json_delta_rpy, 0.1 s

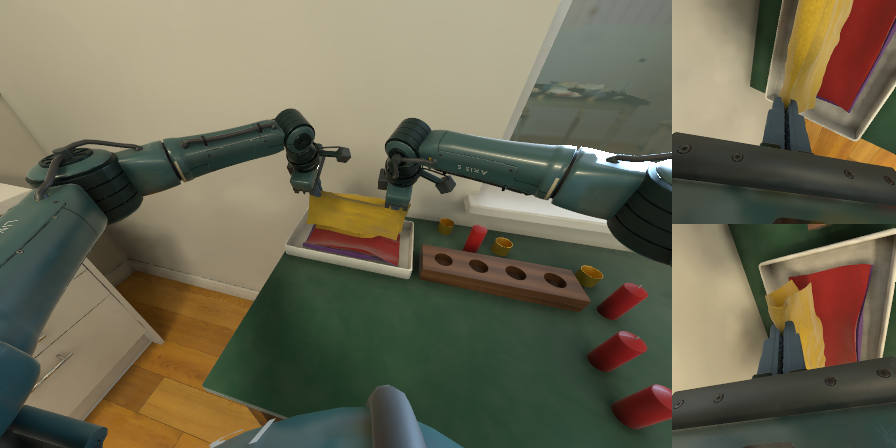R 624 -37 153, 47 -4 -88, -88 8 -47, 2. L 644 167 154, 47 -5 -88, -88 7 -48, 2. Base. Camera 114 16 482, 77 15 -62, 19 -98 0

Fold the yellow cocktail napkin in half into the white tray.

{"right": {"position": {"x": 4.6, "y": 0.2, "z": 1.7}, "rotation": {"roll": 0.5, "pitch": 0.4, "yaw": 0.0}, "grip": 0.05}, "left": {"position": {"x": 4.8, "y": -0.5, "z": 2.7}, "rotation": {"roll": 0.4, "pitch": 0.4, "yaw": 0.0}, "grip": 0.05}}
